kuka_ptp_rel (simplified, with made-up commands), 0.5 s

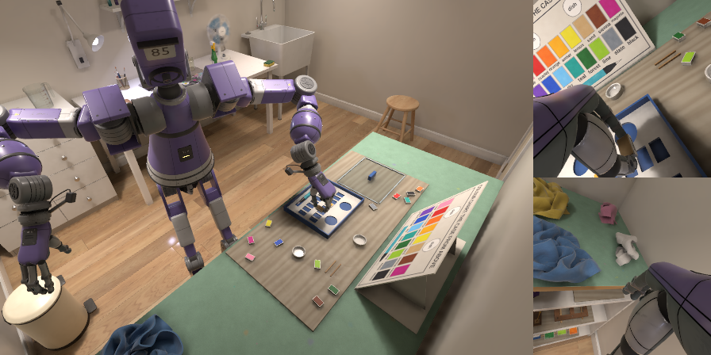R joints 85 116 -80 135 -123 52 -121, 312 -451 187, 0 0 -100, 91 -42 0, 96, tips 15 -12 123, 21 106 124, 4 106 125, -13 107 122. L joints 63 82 -72 120 33 -55 75, 422 359 65, 1 0 -100, -96 -28 -1, 15, tips 15 -26 124, 15 -66 126, 7 -44 64, -11 -42 57. Torso joints 495. Base. Camera 967 -173 854, -66 37 -65, 51 86 -3

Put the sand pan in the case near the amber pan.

R: PTP_REL {A1 0.02, A2 0.10, A3 -0.02, A4 0.08, A5 -0.01, A6 -0.03, A7 0.00}
L: PTP_REL {A1 -3.05, A2 0.79, A3 -1.56, A4 -2.64, A5 -2.89, A6 5.22, A7 1.36}
L: GRIP(0.0)
